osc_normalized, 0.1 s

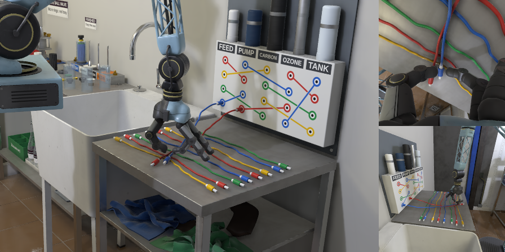R 528 30 880, -1 1 -100, 78 -63 -2, 16, tips 0 -21 158, 30 125 157, 0 19 160, -30 124 157. Base. Camera -33 -1335 1436, 40 87 -30, 91 -40 5

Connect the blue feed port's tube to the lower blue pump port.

[-0.002, 0.001, -0.045, 0.004, 0.000, 0.000, 0.79, 0.000, 0.000, 0.000, 0.000, 0.000, 0.000, 0.000, 0.000, 0.000, 0.000, 0.000, 0.000, 0.000, 0.000, 0.000]
